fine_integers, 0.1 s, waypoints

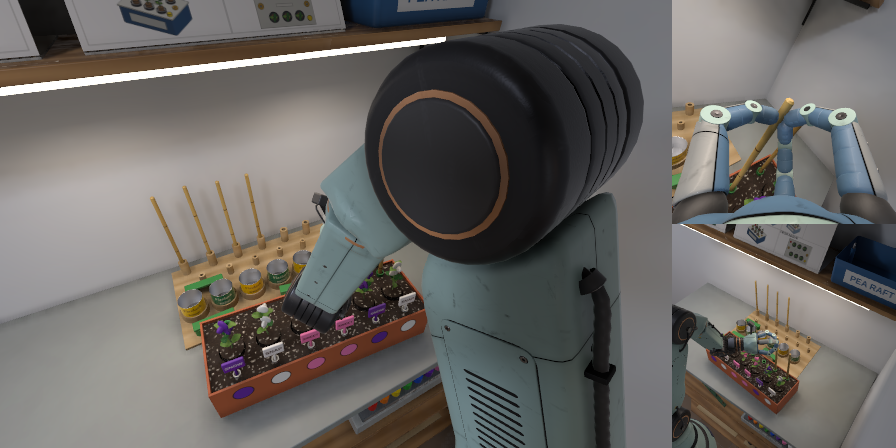R 485 -125 1187, 68 -73 -4, -73 -68 -3, 5, tips 0 -15 133, 7 5 133, -6 5 133. Base. Camera 45 169 1574, 68 -37 -63, -48 -88 0
48455,-12527,118700,17744,-8088,17234,533,0,-1538,13286,690,477,13331,-639,520,13336,0,0,0

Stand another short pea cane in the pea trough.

48455,-12527,115200,17869,-7781,17031,0,0,-844,12902,-8,-71,12731,138,-47,12663,2,27,0
